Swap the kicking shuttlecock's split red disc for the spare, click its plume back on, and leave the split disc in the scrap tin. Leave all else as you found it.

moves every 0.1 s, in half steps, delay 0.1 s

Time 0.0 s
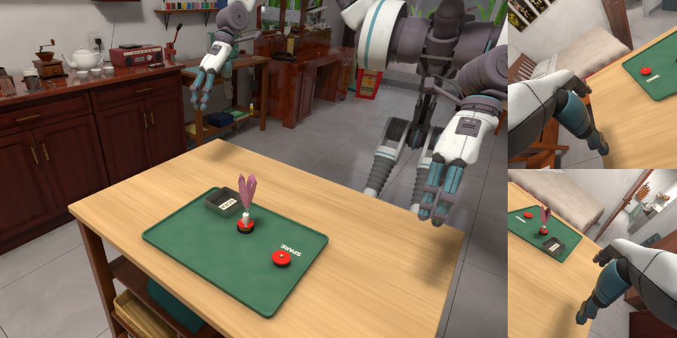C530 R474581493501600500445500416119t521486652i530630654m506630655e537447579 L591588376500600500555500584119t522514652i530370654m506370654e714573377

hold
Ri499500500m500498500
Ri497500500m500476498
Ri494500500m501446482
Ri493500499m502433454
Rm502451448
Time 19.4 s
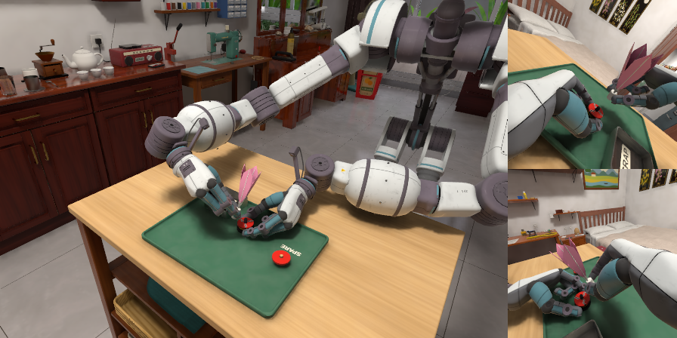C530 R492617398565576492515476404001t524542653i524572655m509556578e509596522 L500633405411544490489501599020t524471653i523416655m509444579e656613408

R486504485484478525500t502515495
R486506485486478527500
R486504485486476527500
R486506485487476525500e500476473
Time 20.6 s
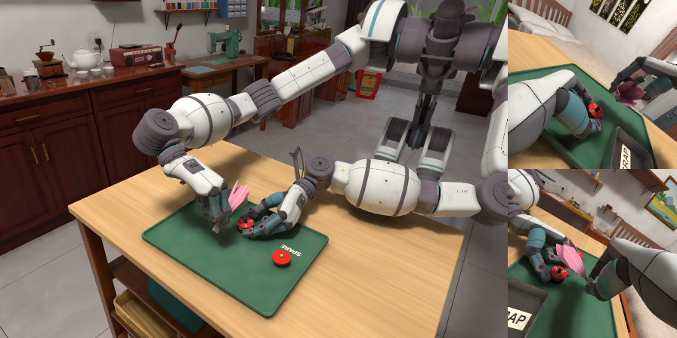C530 R483621390521596483572473436001t524542653i524572654m509556578e509585506 L500633405411544490489501599020t524471653i523416655m509444579e656613408

R487506488484478525500
R487508488487478525500
R487508488486478527500
R487510488486478527500
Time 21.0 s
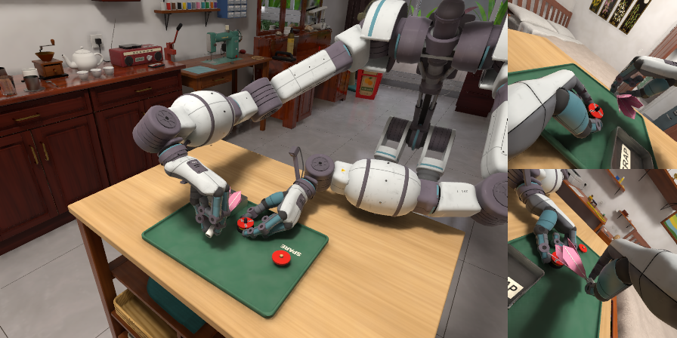C530 R480621387506596474585481451001t523542653i524572654m509556578e509584504 L500633405411544490489501599020t524471653i523416655m509444579e656613408

R487512488486478527500
R487510488485478524500
R490512490486478522500
R490514493487482521500
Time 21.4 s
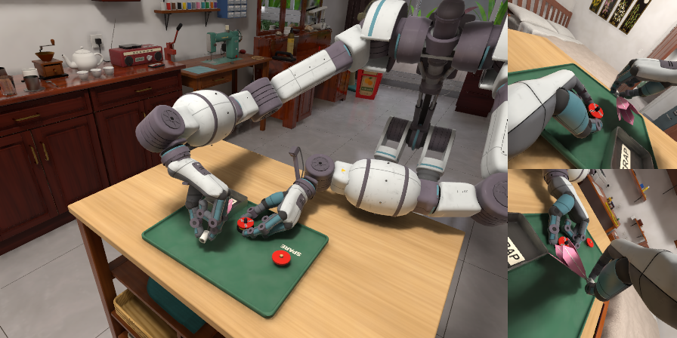C530 R477623384494593463594493467001t523542653i524572654m509556578e509584504 L500633405411544490489501599020t524471653i523416655m509444579e656613408

R492520494491488516500
R492528494496492509500
R494532495
R495530496t500515495e502502501
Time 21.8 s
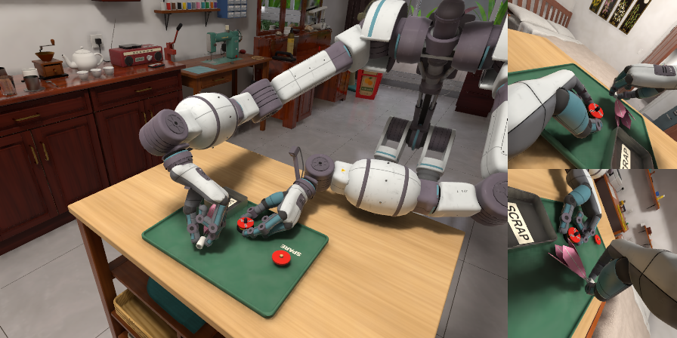C530 R476627383488590457597501475001t523542653i524572654m509556578e509585504 L500633405411544490489501599020t524471653i523416655m509444579e656613408

R498520499500500500500e499502504
R498508499
hold
hold
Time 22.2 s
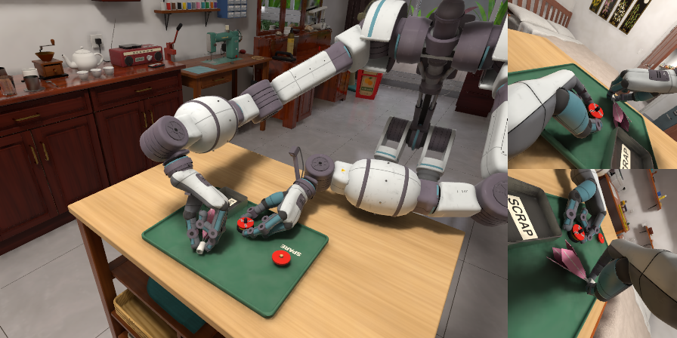C530 R476629383488589457597501476001t521543653i524572654m509556578e509585504 L500633405411544490489501599020t524471653i523416655m509444579e656613408

R498506499t502511497i502489497
Rt501504499i501496499 L500518500
Rt500499500i500501500
hold
Rt500499500
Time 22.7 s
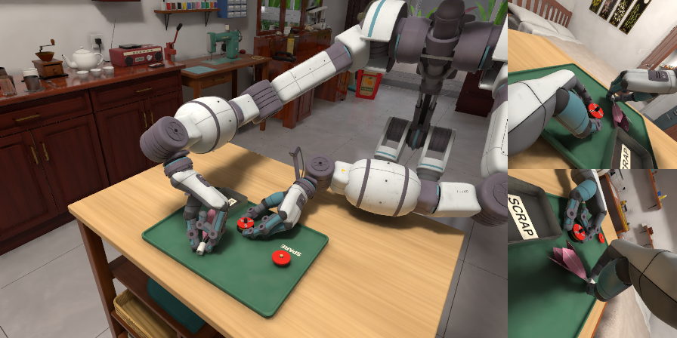C530 R476630383488590457597501476003t521542653i524574655m509556578e509586504 L500633405411544490489501599020t524471653i523416655m509444579e656613408

Ri500501500
R499492502t500497500i499503500
R499478504t500493500i499508500m500498503
R504466508503496500500t500490500i498510500m500499505
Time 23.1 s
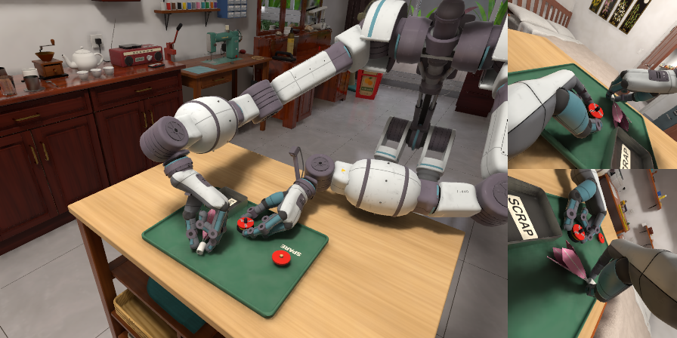C530 R476629383488590457597501476005t521540653i524575655m509556578e509586505 L500633405411544490489501599020t524471653i523416655m509444579e656613408

R511464513507490500500t500489500i498512500m500499510
R518470516514482501500t501489500i499511500
R524480518522476501500m500500504
R527486517526472502500t500496500m500500503
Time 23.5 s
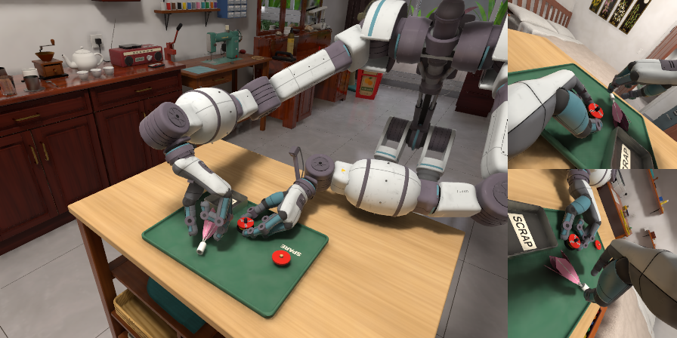C530 R478622386490591461598503482023t521528653i522589655m509554587e508582505 L500633405411544490489501599020t524471653i523416655m509444579e656613408

R529490518526470502500m500500505
R529490518527470500500
R529494518527472500500
R531498518529472501500
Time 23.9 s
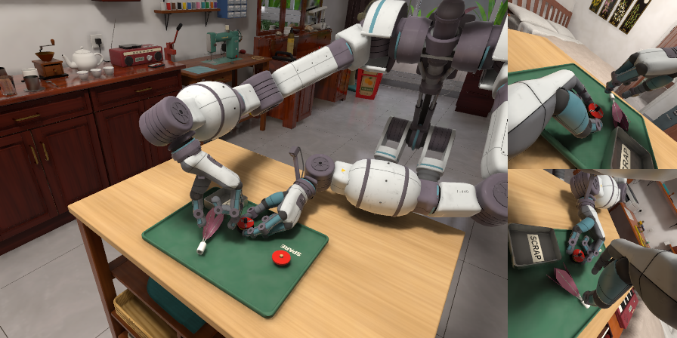C530 R484619391495597475600506503029t521524653i522592655m509554592e509576497 L500633405411544490489501599020t524471653i523416655m509444579e656613408

R533502516528470503500e511466461
R531504518528470503500e509462464
R530508520526470502500e508464466
R531512518527470500500e510460465
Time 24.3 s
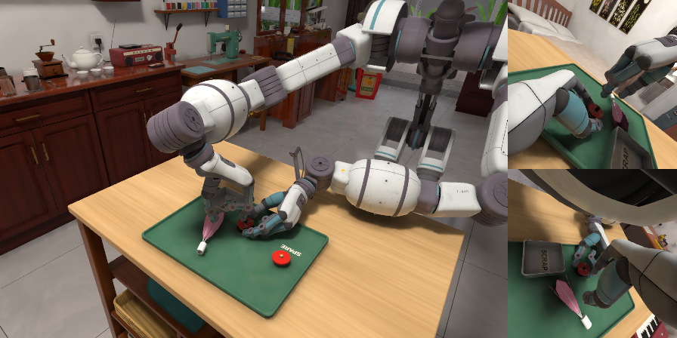C530 R491619396496600493597506525029t521524653i522592655m509554593e511570489 L500633405411544490489501599020t524471653i523416655m509444579e656613408

R531514518527472500500e506448468
R528512516524474500500e505442469
R524514515522476501500e508444471
R515516511514484501500e508464476
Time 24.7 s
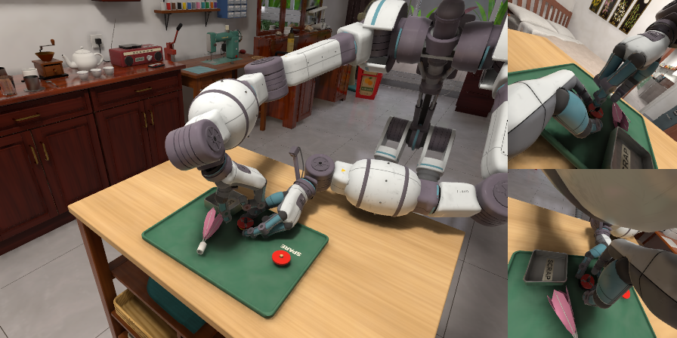C530 R498621401495599510589500545029t521524653i522592655m509554593e512560483 L500633405411544490489500599020t524471653i523416655m509444579e656613408

R506518505507492500500e506488485
R502514501e502500494
hold
hold
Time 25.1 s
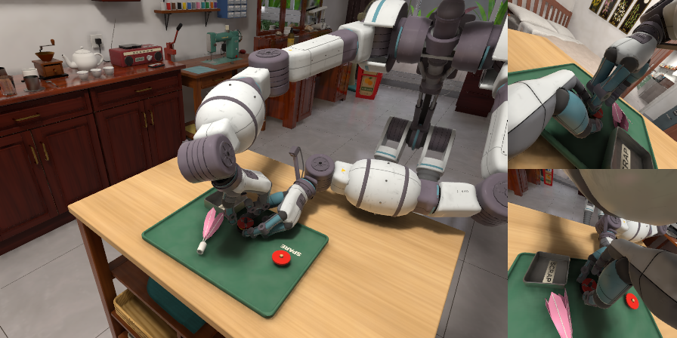C530 R500624403493598516586498552029t521524653i522592655m509554593e513556480 L500633405411544490489500599020t524471653i523416655m509444579e656613408

hold
R498514499
R501526498
R501532498
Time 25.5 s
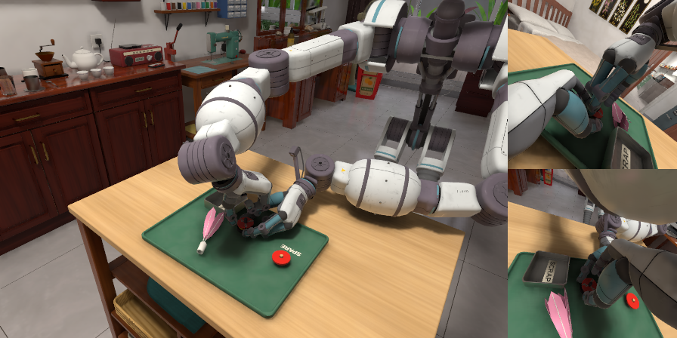C530 R500625403493599516586498552029t521524653i522592655m509554593e513556480 L500633405411544490489501599020t524471653i523416655m509444579e656613408

R500528497
R500518497
hold
hold
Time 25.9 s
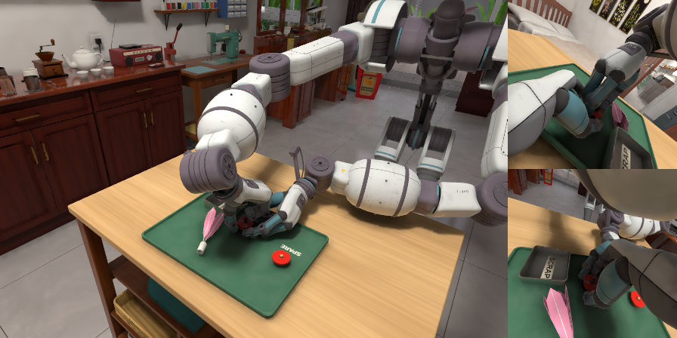C530 R501629403493599516586498552029t521524653i522592655m509554593e514559479 L500633405411544490489500599020t524471653i523416655m509444579e656613408

hold
Rt500504500i500496500
R497502500t500505500i500494500
Rt500505500
Rt500504500i501494500
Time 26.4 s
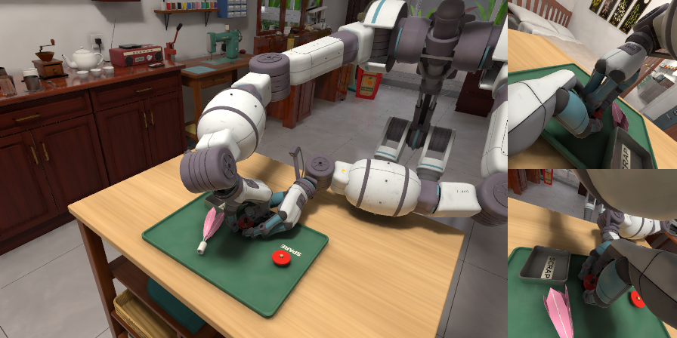C530 R501629403493599516586498552024t521527653i522588655m509554593e514559480 L500633405411544490489500599020t524471653i523416655m509444579e656613408

Rt500499500i501494500
Rt500499500i500498500
Rt501518496i502483495m500500498
Rt504537489i506467488m500499496
